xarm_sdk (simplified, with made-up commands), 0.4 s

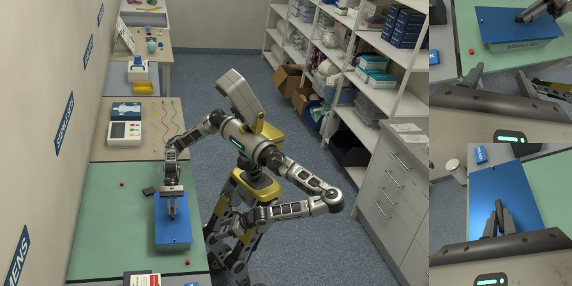R 465 15 101, 34 68 -64, 89 -45 0, 14. L 359 239 128, 49 -59 -64, -77 -64 0, 70. Base. Camera 1154 1161 1348, -52 -66 -54, -81 57 8
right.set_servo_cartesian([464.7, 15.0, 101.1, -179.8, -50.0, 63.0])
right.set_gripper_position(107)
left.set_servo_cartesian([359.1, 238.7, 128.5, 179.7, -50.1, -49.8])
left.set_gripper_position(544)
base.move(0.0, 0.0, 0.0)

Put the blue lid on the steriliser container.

right.set_servo_cartesian([464.1, 14.9, 102.3, -179.7, -50.1, 63.0])
right.set_gripper_position(0)
left.set_servo_cartesian([358.9, 274.2, 101.3, 182.3, -34.9, -49.9])
base.move(0.1, 0.0, 0.0)
